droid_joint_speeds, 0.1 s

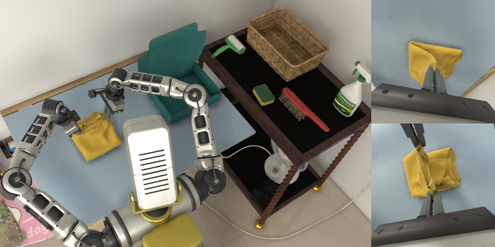R joints 122 20 -116 75 -48 72 -47, 520 -51 127, 6 29 -96, 100 2 7, 5. L joints 118 27 -109 80 -57 74 -43, 514 79 122, 7 -29 -95, 100 2 7, 4. Torso joints 219. Base. Camera -394 256 1460, 45 -35 -82, -53 -85 7

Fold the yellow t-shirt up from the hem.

[-0.24, -0.16, 0.00, -0.42, -0.03, 0.03, -0.23, 1.00, -0.22, -0.15, -0.01, -0.40, -0.04, -0.01, -0.24, 1.00, 0.003, 0.000, 0.000, 0.00]
